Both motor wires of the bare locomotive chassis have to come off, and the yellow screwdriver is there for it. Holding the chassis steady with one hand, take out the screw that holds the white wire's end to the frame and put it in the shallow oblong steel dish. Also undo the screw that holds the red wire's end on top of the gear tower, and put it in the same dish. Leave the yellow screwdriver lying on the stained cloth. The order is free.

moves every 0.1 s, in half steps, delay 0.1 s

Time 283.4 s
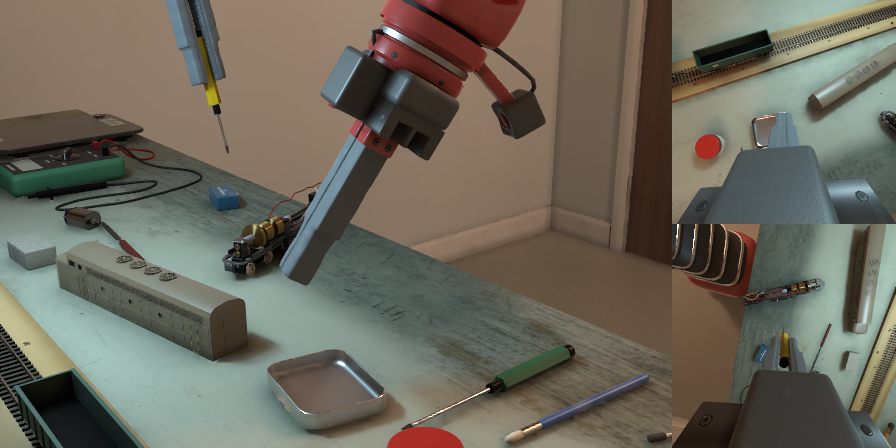C519 R468537458520597488428507431010e496456490 L491555376447584490466490593000e572505405

L481474534522458514500
L480478535522458514500
L477484536520458513500
L476490537520458513500
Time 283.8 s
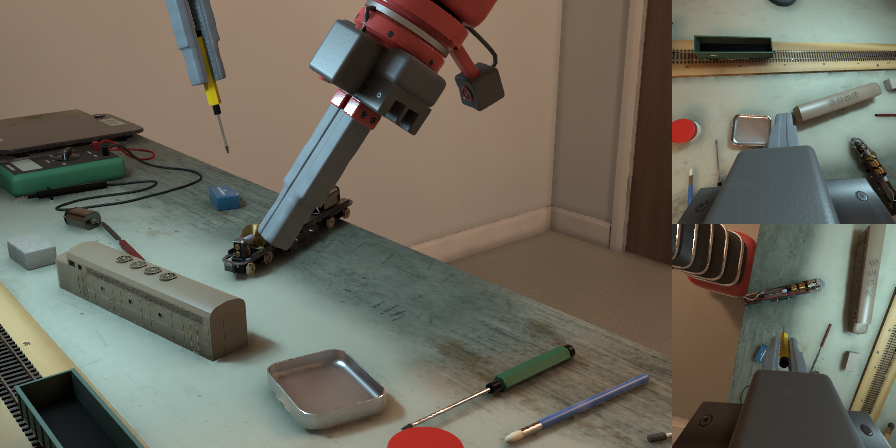C519 R468537458520597488428507431010e496456490 L487551382443581487446476581000e571505411

L473496537520458513500
L473498537520458516500
L472500539520458516500
L474500540520460516500
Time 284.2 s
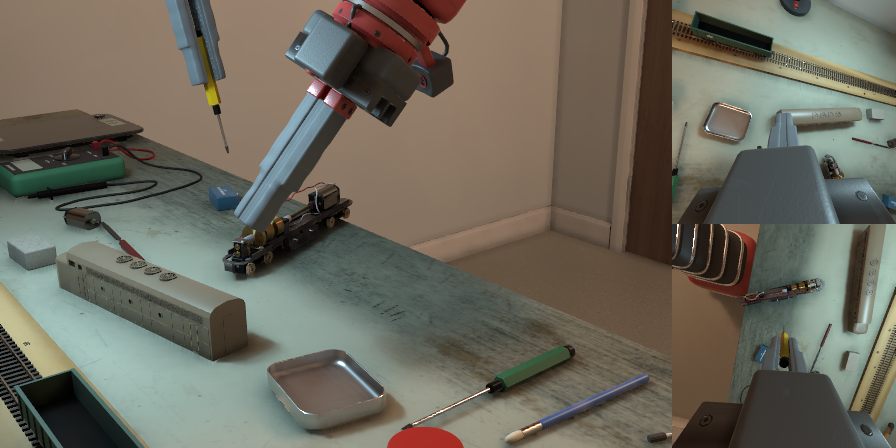C519 R468537458520597488428507431010e496456490 L483550388441579482431463562000e569505418

L474502540520460513500
L472500539522458514500
L472500539520458516500
L473500537520458516500
